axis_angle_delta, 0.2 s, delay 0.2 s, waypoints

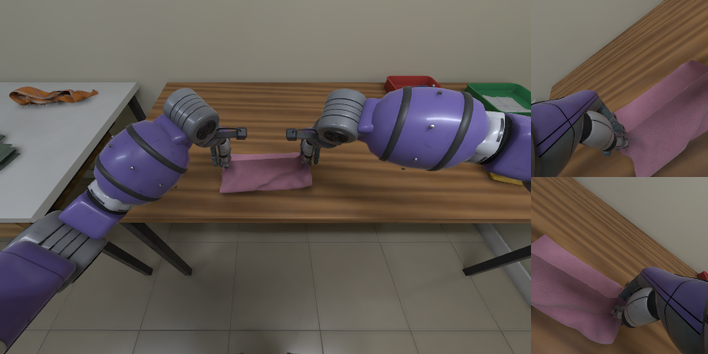R 543 -112 93, -11 1 -99, 99 0 -11, 0, tips 22 54 120, 21 68 125, 7 46 123, -12 52 121. L 547 109 90, -11 0 -99, -99 0 11, 0, tips 17 -44 125, 22 -53 126, 4 -45 125, -11 -42 119. Base. Head 0 52. Camera 168 0 506, 62 0 -78, 0 -100 0

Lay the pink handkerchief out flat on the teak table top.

right position: 1.9 0.1 -0.8; rotation: -0.12 0.99 0.00 4.0; thumb: 0.0 3.0 -2.2; index: -0.1 -2.5 -0.9; middle: -0.2 -0.9 -0.5; ring: 0.1 -0.3 -0.1
left position: 2.3 0.1 -0.6; rotation: 0.00 1.00 0.00 4.0; thumb: 0.4 -4.4 -2.8; index: -0.4 3.1 -1.6; middle: 0.1 1.0 -0.7; ring: 0.0 0.0 0.0
base: 0.0 0.0 0.0
head: -0.1 0.0
